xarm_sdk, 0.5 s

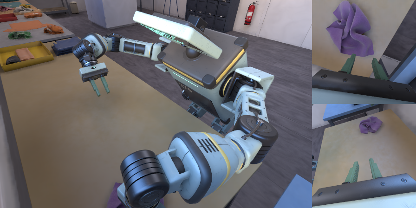R 547 -141 190, 1 74 -67, 100 -1 1, 32. L 678 360 132, 5 -6 -100, -17 98 -7, 49. Base. Camera 750 516 626, -48 -63 -61, -80 60 0
right.set_servo_cartesian([546.6, -140.6, 189.8, 179.5, -47.9, 89.5])
right.set_gripper_position(245)
left.set_servo_cartesian([677.8, 360.2, 131.6, -176.0, 2.1, -170.1])
left.set_gripper_position(379)
base.move(0.0, 0.0, 0.0)

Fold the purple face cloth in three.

left.set_servo_cartesian([694.5, 391.9, 77.7, -176.7, 0.2, -168.4])
base.move(0.0, -0.1, 0.0)
